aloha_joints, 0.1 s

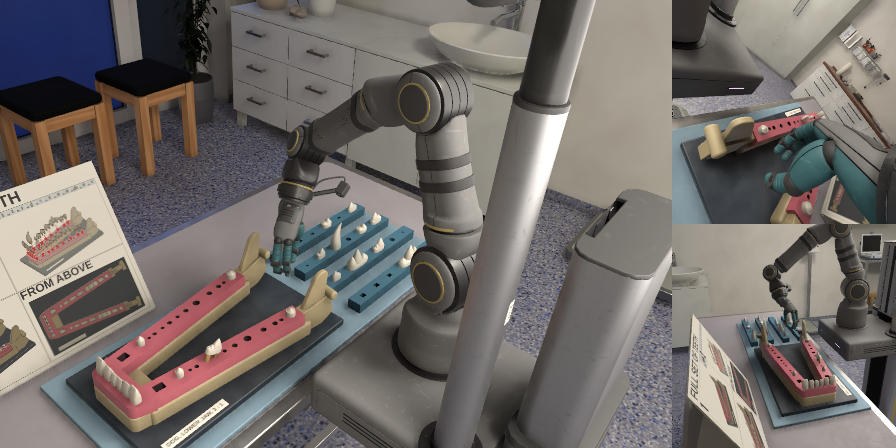R joints 14 13 6 118 33 72 -134, 358 45 940, 0 0 -100, -33 94 0, 26, tips 13 20 104, 21 58 106, 6 59 106. Torso joints 536. Base. Camera -247 708 1608, 51 -67 -54, -77 -64 7
[0.249, 0.224, 0.107, 2.058, 0.574, 1.248, -2.346, 0.32, 0.013, 0.020, 0.104, 0.021, 0.058, 0.106, 0.006, 0.059, 0.106, 0.536, 0.000, 0.000, 0.000]

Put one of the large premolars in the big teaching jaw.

[0.385, 0.215, -0.017, 2.074, 0.646, 1.195, -2.276, 0.32, 0.012, 0.020, 0.104, 0.021, 0.058, 0.106, 0.006, 0.059, 0.106, 0.536, 0.000, 0.000, 0.000]
